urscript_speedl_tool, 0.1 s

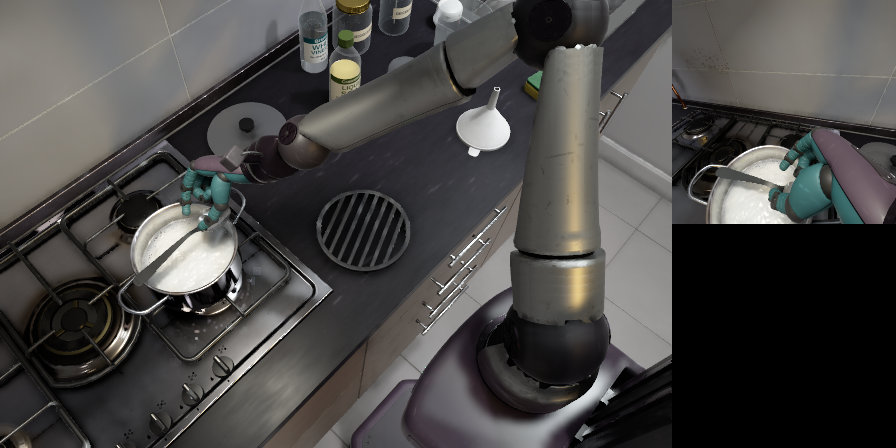R -220 763 472, -43 77 -47, -73 0 68, 15, tips 15 25 124, 15 67 125, 6 43 74, -10 40 66, -22 39 59. Camera 935, 1 86 51, 100 -1 0

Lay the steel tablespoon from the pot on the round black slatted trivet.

speedl(in_tool([-0.009, -0.006, 0.074, 0.00, 0.00, 0.00]), a=5)
rq_move(228)
set_thumb([0.000, 0.000, 0.000])
set_index([0.000, -0.019, 0.003])
set_middle([0.000, 0.000, 0.000])
set_ring([0.000, 0.000, 0.000])
set_little([0.000, 0.000, 0.000])
